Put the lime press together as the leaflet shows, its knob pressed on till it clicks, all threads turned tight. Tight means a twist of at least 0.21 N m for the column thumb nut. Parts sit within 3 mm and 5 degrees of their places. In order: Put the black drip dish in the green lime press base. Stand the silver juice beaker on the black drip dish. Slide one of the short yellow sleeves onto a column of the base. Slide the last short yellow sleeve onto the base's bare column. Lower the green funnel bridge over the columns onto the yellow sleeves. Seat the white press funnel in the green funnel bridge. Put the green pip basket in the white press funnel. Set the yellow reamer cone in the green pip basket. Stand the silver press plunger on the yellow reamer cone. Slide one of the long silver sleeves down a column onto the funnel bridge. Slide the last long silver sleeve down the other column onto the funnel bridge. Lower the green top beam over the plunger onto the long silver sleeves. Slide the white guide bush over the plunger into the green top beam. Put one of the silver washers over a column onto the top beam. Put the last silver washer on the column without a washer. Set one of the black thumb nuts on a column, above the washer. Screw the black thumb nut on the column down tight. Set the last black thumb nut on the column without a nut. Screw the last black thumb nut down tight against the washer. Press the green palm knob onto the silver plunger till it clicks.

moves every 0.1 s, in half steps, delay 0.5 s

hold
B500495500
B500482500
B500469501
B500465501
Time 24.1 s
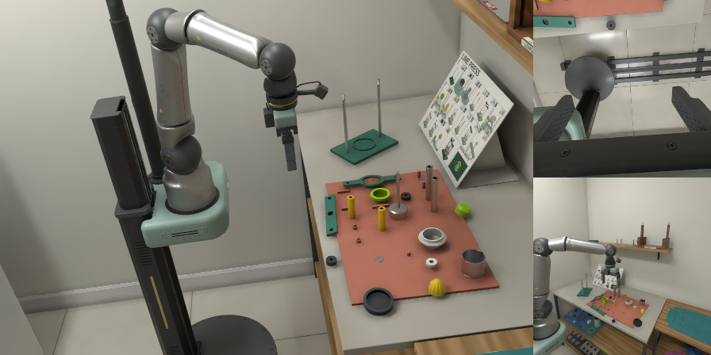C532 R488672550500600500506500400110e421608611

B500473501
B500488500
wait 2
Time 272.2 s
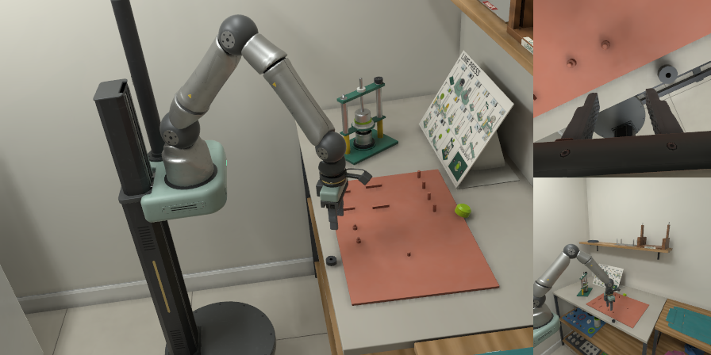C532 R512744572500600500469500405052e464620612

hold
hold
hold
R502526500502500500500
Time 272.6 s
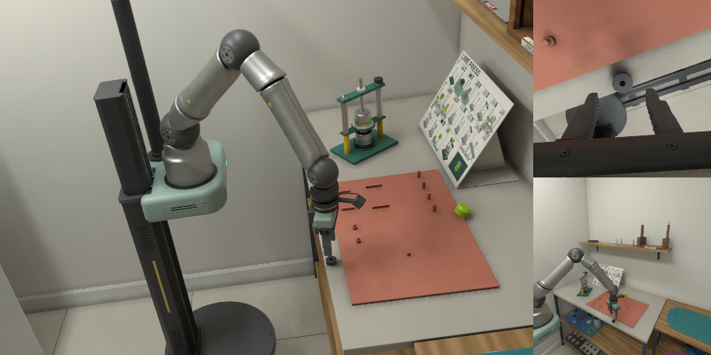C532 R506751558500600500478500403052e464625603

R502550500
R500552500
R500542502
R500532500500498500500
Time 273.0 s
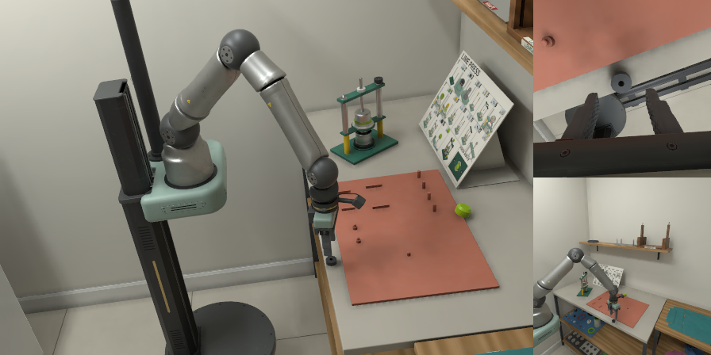C532 R506750558500600499477499403052e464625603

R500522500
R500510500
hold
hold
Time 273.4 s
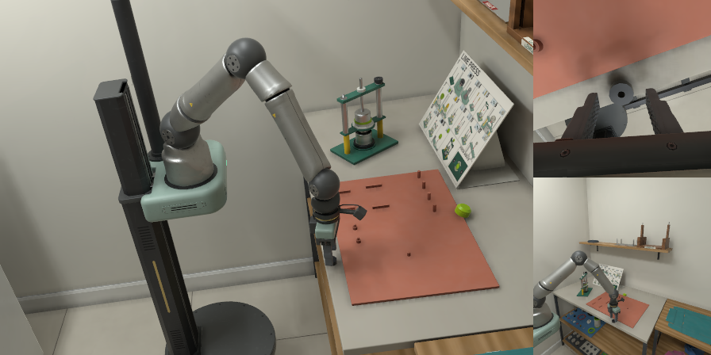C532 R506759558500600500477500403052e467629599

hold
R500500500500500500471
hold
hold
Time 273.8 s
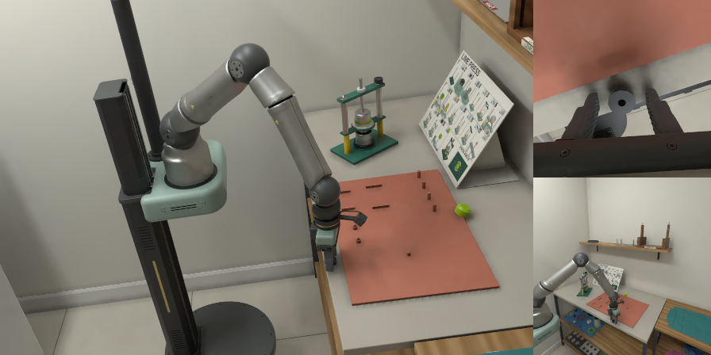C532 R506764558500600500478500402052e469632597

hold
R500484502
R502458504500498500493
R515436521500492500504
R535426548500484500500
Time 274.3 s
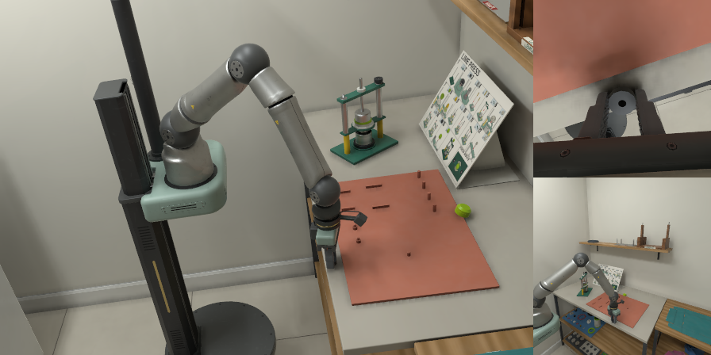C532 R506764558500600500478500402029e469632597

R553426571500476500500
R564430586500472500500
R565434594500468500500
R559436600500464502500
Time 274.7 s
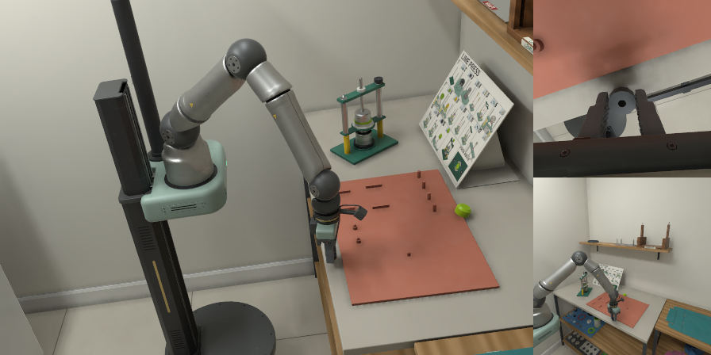C532 R507757559500600500479500402029e467630599

R549434605500462500500
R539434608502460500500
R528432612502458500500
R522432613500456500500
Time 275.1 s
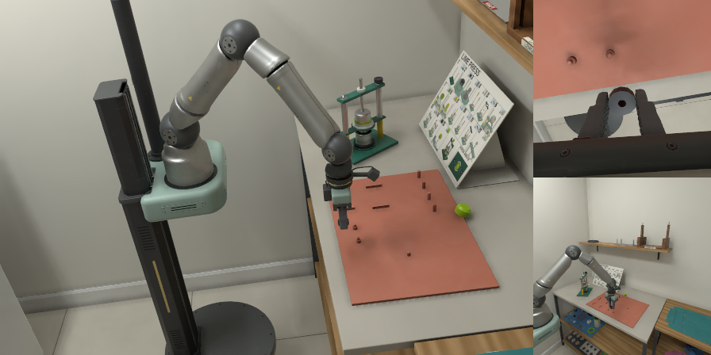C532 R519741575500600500498500400029e465621611

R514432615500454500500
R508432614500454500500
R502432614500454502500
R500434616500454502500
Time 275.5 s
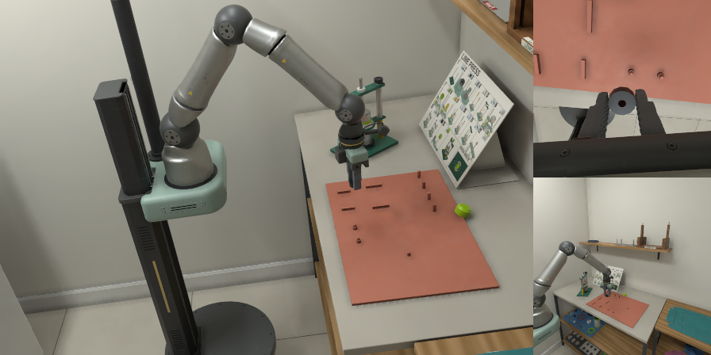C532 R529727598500600500528500404029e461615622

R500438618502456500500
R500442620502458500500
R500448622500460500500
R500456624500460500500
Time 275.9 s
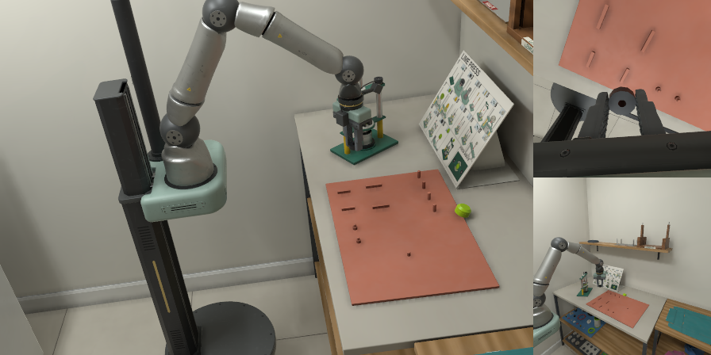C532 R531711624500600500559499419029e454609631

R501468628500464500500
R501482632500466500500
R502498624500470500500
R501516608500476500500
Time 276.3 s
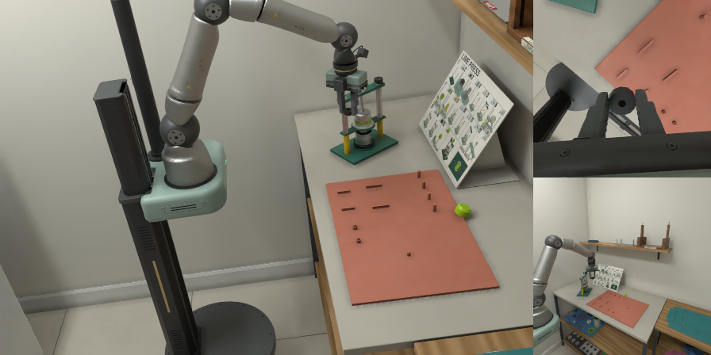C532 R531698650500600500582500443029e448606638

R501532578502484500500
R501544544502490500500
R501536518500494500500
R500518506
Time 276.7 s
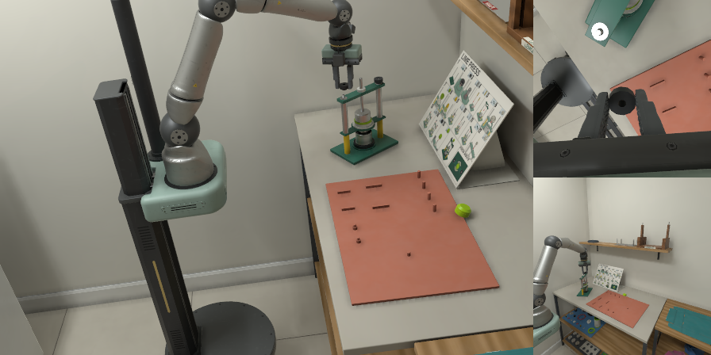C532 R532692678500600500595500468029e450607645

hold
hold
R500500498
hold
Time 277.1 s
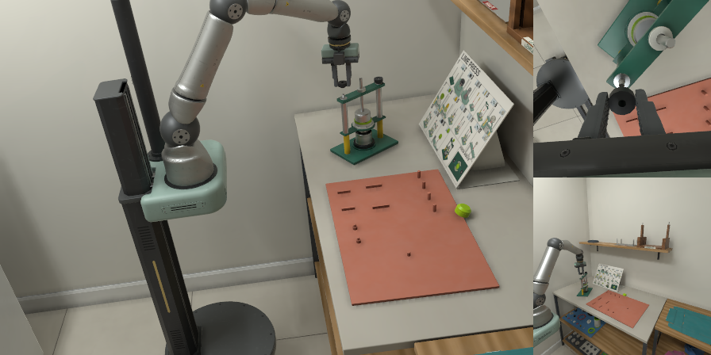C532 R532699693500600500598500479029e456611651

hold
R500504500
R500508500
R500510500502500500500
R500510500
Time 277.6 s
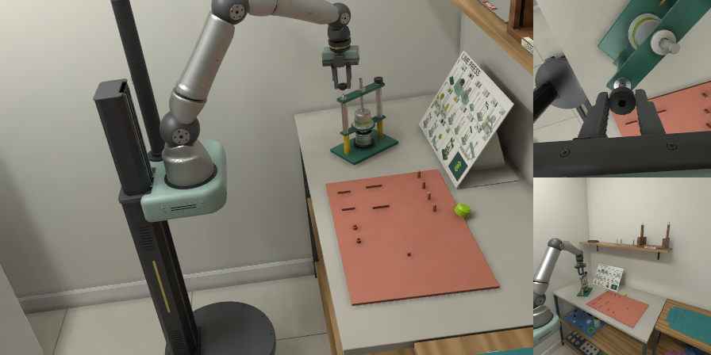C532 R532701693500600500598500480029e457612652

R500510498
R502510500
R502510500
R500510500
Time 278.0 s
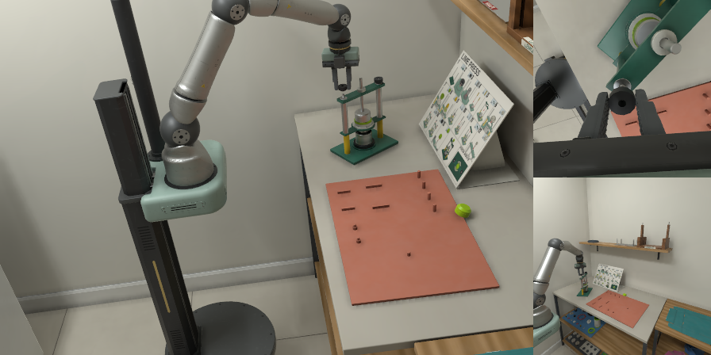C532 R532702693500600500598500479029e458612652

R498510500
R500510500
R500512500
R500510500
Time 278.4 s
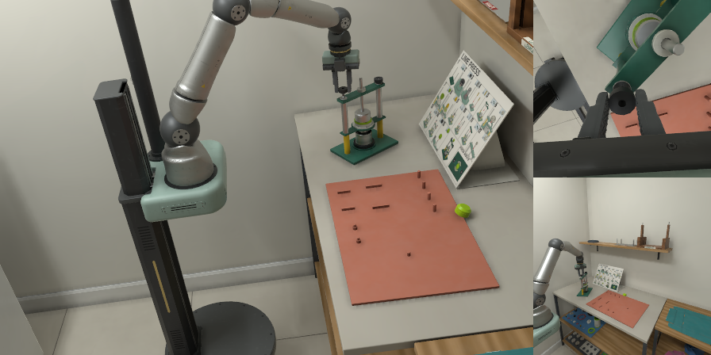C532 R532704693500600500598500479029e458612652

R500506500
hold
hold
R500502500500548500500
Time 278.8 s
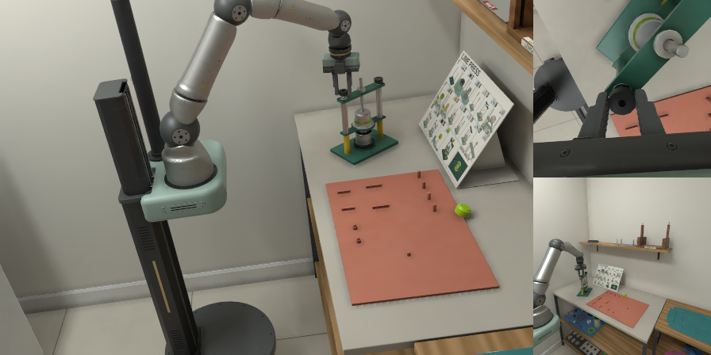C532 R532706693500600500598500479029e459613652

R500502500500596500500
R500502500500610500500
R502502500500612500500
R502502500500612500500
R502502500500612500500
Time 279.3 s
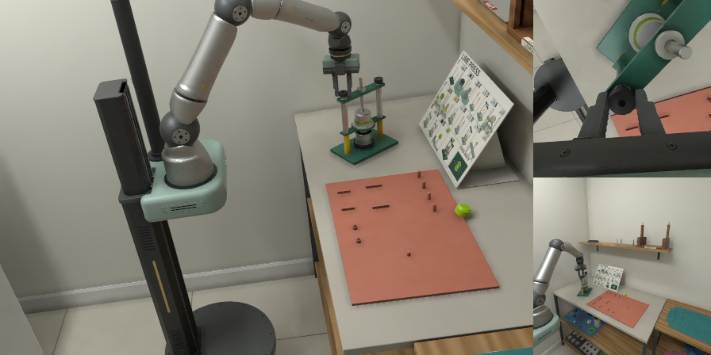C532 R532707693500600500598500479029e459613652

R500502500500612500500
R500502500500612500500
R500502500500612500500
R500502500500612500500
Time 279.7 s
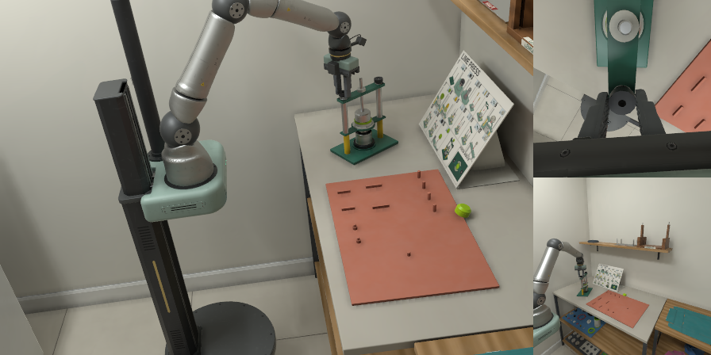C532 R532707693500600500555500417029e457612656

R500502500500612500500
R500502500500612500500
R500502500500612500500
R500502500500612500500
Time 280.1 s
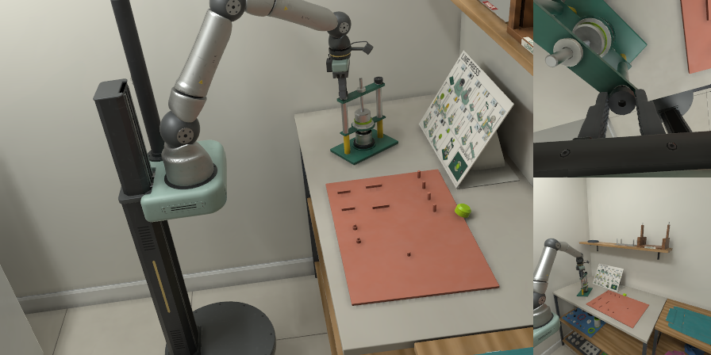C532 R532707693500600500473500404029e455612661

R500502500500612500500
R500502500500612500500
R500502500500612500500
R500502500500604500500
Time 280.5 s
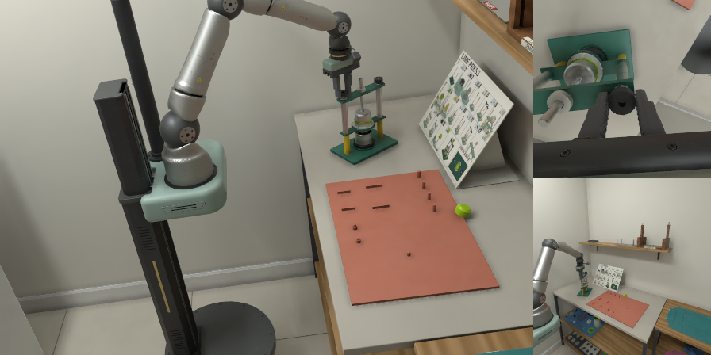C532 R532707693500600500410500457029e453613666

R500502500500564500500
hold
hold
R502502500500500500500
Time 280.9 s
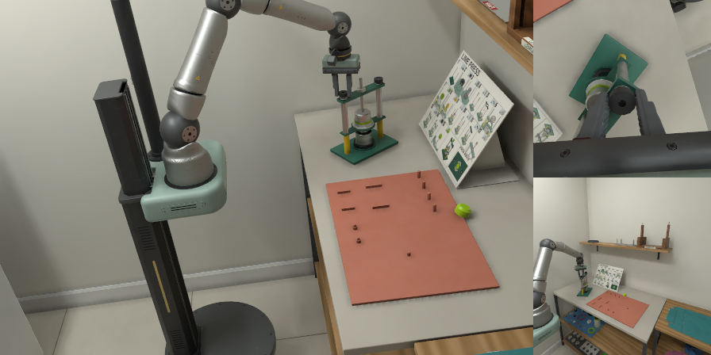C532 R532707693500600500408500540029e451613671

R502502500500496500511
R502502500500472500500
R500502498500444500500
R500500498500416500500
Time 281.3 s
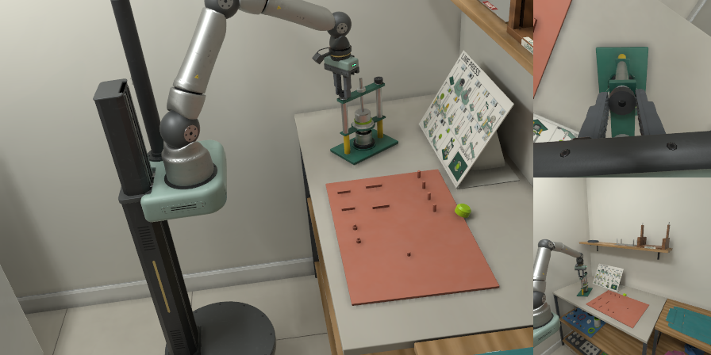C532 R532707693500600500439500579029e450614674

R500498500500394500500
R502498502500386500500
R500498500500386500500
R500498500500386500500
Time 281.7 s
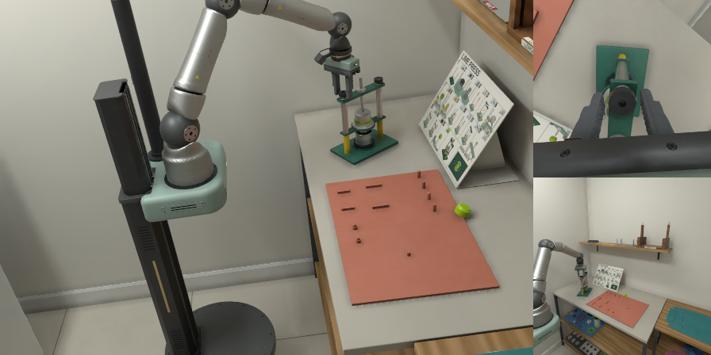C532 R532708693500600500428500569040e451614674

R500500500500384500500
R500500500500384500500
R500500500500386500500
R500500500500386500500
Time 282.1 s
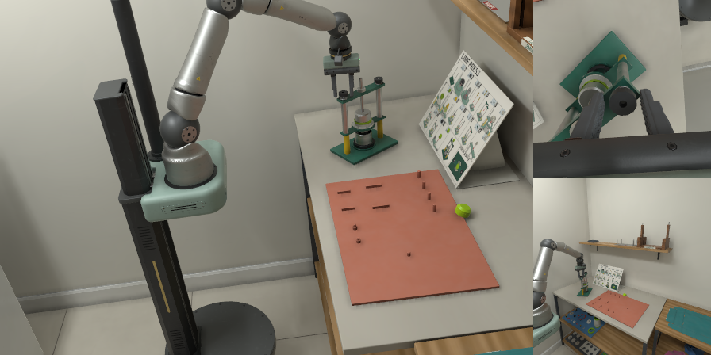C532 R532707693500600499400500497040e452613669

R500500500500384500500
R500500500500384500500
R500500500500386500500
R500500500500386500500
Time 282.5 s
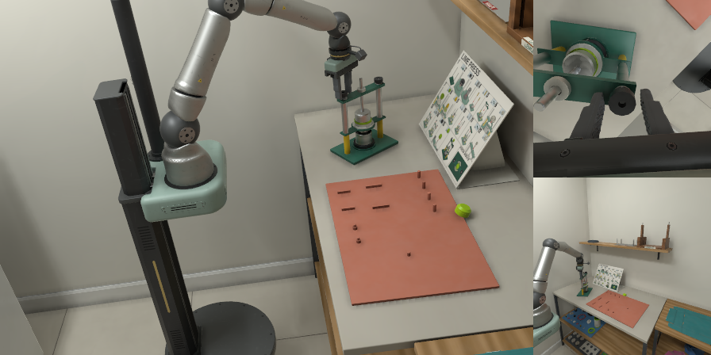C532 R532707693501600500439500421040e454612664

R500500500500384500500
R500500500500386500500
R500500500500386500500
R500500500498386500500
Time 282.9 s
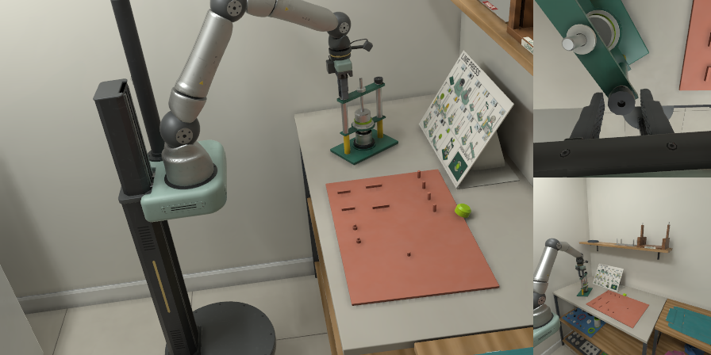C532 R532707693501600500522500402040e456612659

R500500500498386500500
R498500502500384500500
R500500500500384500500
R500502500500386500500
